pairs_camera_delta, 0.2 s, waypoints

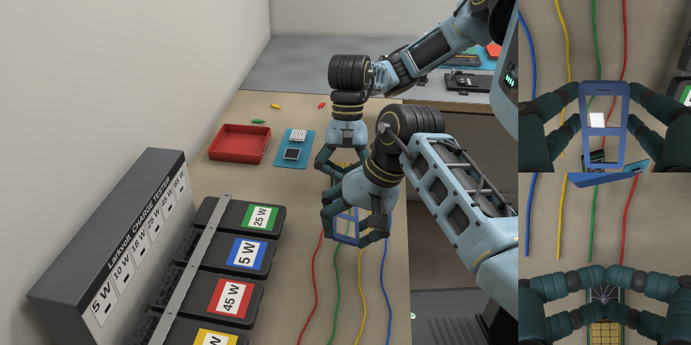R 173 19 845, 1 95 33, -99 -4 16, 0, tips 19 -6 109, 19 9 109, -19 7 108, -19 -7 108. L 147 95 697, -24 70 67, -96 -28 -5, 40, tips 19 27 130, 19 -29 131, -19 -29 131, -19 28 131. Base. Camera 577, -6 -79 -61

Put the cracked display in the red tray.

R: position x=+1 y=+9 z=+9 rotation rx=+0.0 ry=-0.3 rz=+0.0 grip=+28 thumb thumb_x=+0 thumb_y=-18 thumb_z=+1 index index_x=+0 index_y=+16 index_z=+1 middle middle_x=+0 middle_y=+16 middle_z=+1 ring ring_x=+0 ring_y=-16 ring_z=+1 | L: position x=+0 y=+0 z=+0 grip=-15 thumb thumb_x=+0 thumb_y=-43 thumb_z=-25 index index_x=+0 index_y=+59 index_z=-49 middle middle_x=+0 middle_y=+59 middle_z=-49 ring ring_x=+0 ring_y=-57 ring_z=-48
